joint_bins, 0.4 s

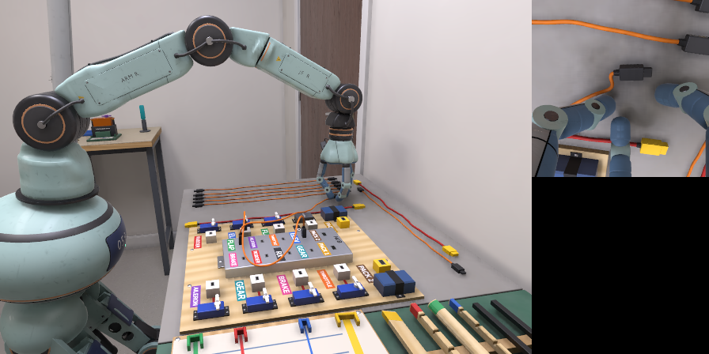R joints -1 53 59 -3 64 25, 623 2 23, -6 -4 -100, 92 -39 -4, 29, tips 0 -13 147, 33 23 147, -11 7 146. Torso joints 270. Base. Camera 302 -831 367, 15 94 -31, 98 -17 -4

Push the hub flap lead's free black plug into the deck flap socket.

125 133 118 128 133 130 48 128 128 128 127 127 128 128 128 128 128 128 128 128
